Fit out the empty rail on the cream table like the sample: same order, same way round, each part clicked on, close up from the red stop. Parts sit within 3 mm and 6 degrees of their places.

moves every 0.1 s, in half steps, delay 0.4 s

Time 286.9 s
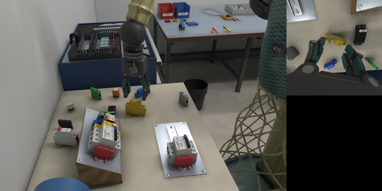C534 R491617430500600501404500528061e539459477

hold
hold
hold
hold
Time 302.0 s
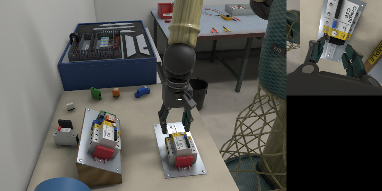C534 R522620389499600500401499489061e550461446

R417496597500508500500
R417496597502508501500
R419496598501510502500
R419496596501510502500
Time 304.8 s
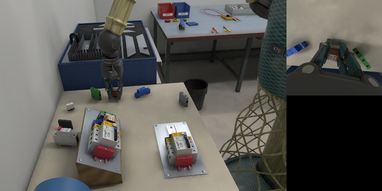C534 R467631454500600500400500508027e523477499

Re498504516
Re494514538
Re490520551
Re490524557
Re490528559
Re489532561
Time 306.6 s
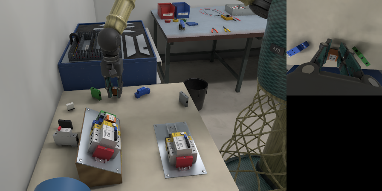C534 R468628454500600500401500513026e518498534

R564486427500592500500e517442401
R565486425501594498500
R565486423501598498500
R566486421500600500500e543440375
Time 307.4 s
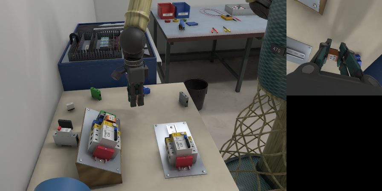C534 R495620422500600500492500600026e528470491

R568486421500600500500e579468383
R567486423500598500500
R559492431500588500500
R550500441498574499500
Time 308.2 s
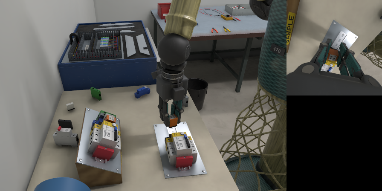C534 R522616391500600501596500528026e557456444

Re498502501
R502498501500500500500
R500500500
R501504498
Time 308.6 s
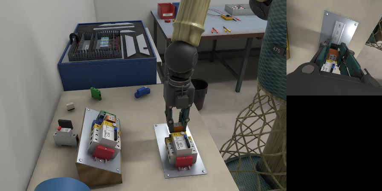C534 R525619387500600500599500511026e561458437

R503510497500502500500
R503510497
R501510498
R500510500
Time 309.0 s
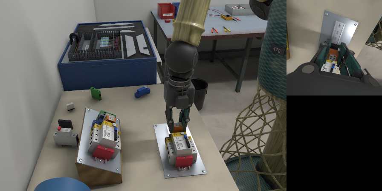C534 R525619387500600500599500511026e560458437

R501514502e485510500
R502520501e481514501
R502526501e480520497
R502532501
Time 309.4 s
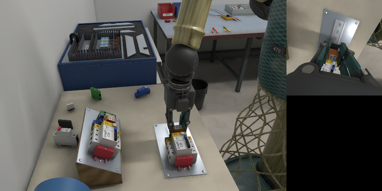C534 R525621387500600500599500510026e560459436

R500532500
R502526499
hold
hold
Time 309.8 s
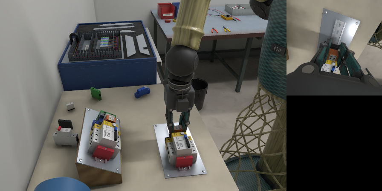C534 R525622387500600498599501510026e557460437

R500512500
R500500500
R500496500
hold
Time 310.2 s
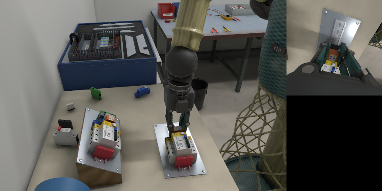C534 R525623387500600498599501510026e557461437

hold
R500500500500500500500
hold
hold
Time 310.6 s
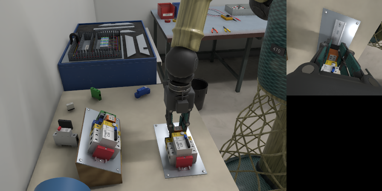C534 R525623387500600500599500510026e558461437

hold
R502500501500500500514
hold
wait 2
R500488500
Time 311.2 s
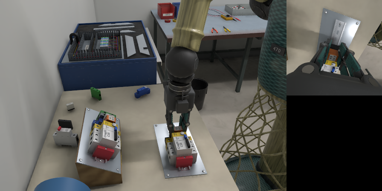C534 R525623387500600500599500510026e558461437

R499464502
R494444515501496498500
R483440545501490498500
R469456581500486500523e483468589
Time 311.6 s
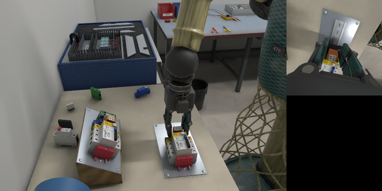C534 R525623387500600500599500510041e558460437

R457482608500480500500
R451504621500476500500
R448514625500476500500e453502599
R450516625502476501500e452508603
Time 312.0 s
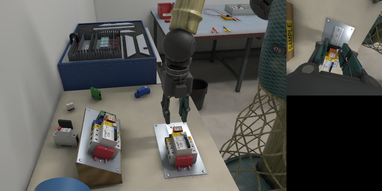C534 R523611393500600500599500515041e560454445

R450518625502474501500e459512601
R450518627500474500500
R450518625500476500500
R451518621502476501500e472520600
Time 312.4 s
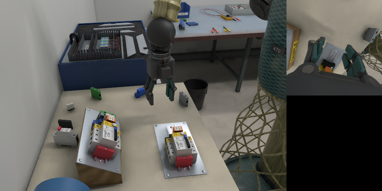C534 R512612420500600499595500532064e551451467

R454522612502478501500e474524592
R462524591502482501500e478524571
R476528556502488501500e481522532
R490526522e484516504
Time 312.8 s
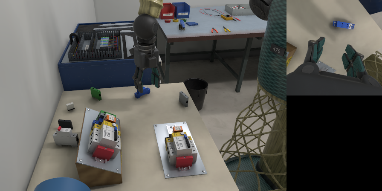C534 R501616447500600499587500550064e543455491

R497514503e494508492
Re500500492
hold
hold
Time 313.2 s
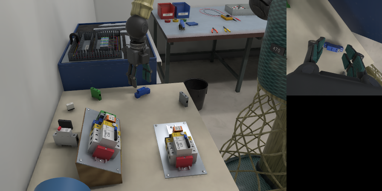C534 R494622464501600499580500559064e537460508

R501508502
R503514503500498500500
R503520503
R501522502
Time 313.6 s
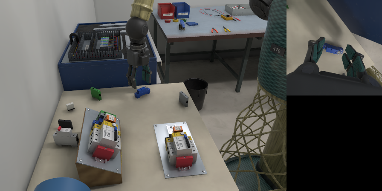C534 R494623464500600500581500559064e536461507

R500520500
R500514500500500500472
R500508500
hold
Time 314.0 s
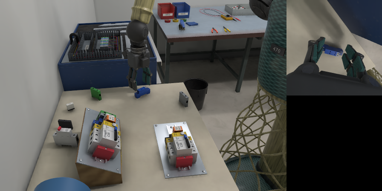C534 R494626465500600500580500560064e535462506

hold
hold
hold
R505484491502502501500
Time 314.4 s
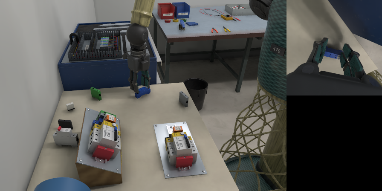C534 R494629465501600500580500560047e533465504

R511468474502506501500e520478489
R526466437500514500500
R542476402500520500500
R551486379500524500500e524478384
R553490372500528500500e526486385
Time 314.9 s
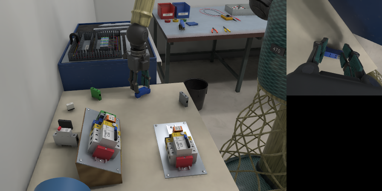C534 R494627464500600500581500559047e535462503

R555492372500528500500e531490388
R554494374498528499500
R555492372498528499500
R553492370498526499500e543500400
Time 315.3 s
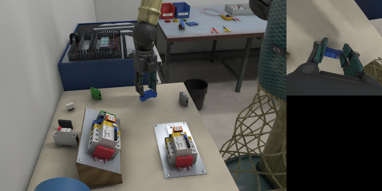C534 R502622445500600500588500548047e540458486

R551496379498524499500e540506409
R544504396498522499500e535510420
R530514431498516499500e518516443
R514522465498508499500e501518467
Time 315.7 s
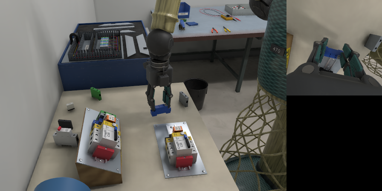C534 R514621418500600501596500528047e548456461

R503516488e495512488
Re496504499
hold
hold
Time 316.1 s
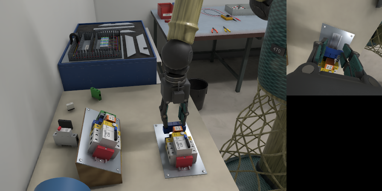C534 R524622395500600501599500512047e556459441

R501506498
R501510496
R501512496
R499512498
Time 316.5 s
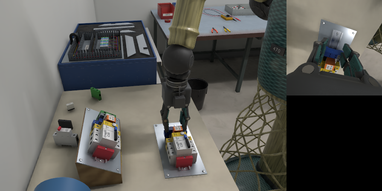C534 R524624394500600500599500511047e555460441

R500512500
R500514500
R500516500
R500522500
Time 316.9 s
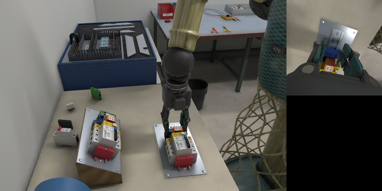C534 R525626394501600500599500511047e555461439

R500526500
R500528500
hold
hold
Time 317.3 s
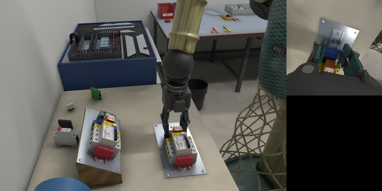C534 R524627394500600499599500511047e554462439

R500512500
R500500500e508498494
R500496500e505498497
Re503498497
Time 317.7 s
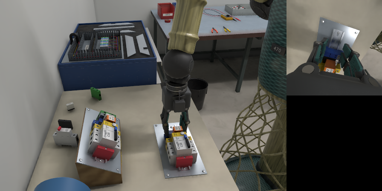C534 R524628394500600498599500511047e553463439

hold
hold
R500500500500500500500
hold
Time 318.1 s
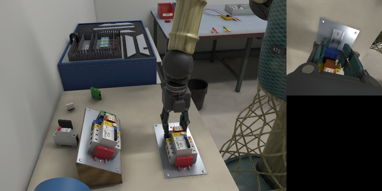C534 R524627394500600499599500511047e554462439

hold
hold
R500500500500500500514
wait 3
R502490501
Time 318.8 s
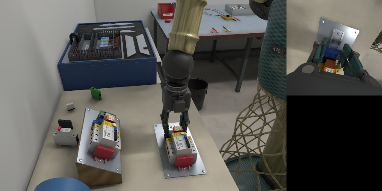C534 R524627394500600499599500511047e554462439

R501464502502500501500
R488442507
R458432517500494500500
R425442531500490500483e471482579
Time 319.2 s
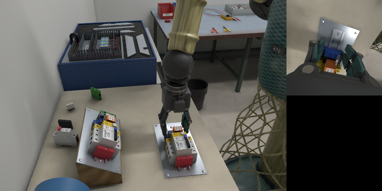C534 R524627394500600499599500511061e554462439

R394462543501486498500
R381482547501484498500
R375490546500484500500
R375494546499484502500e439536562
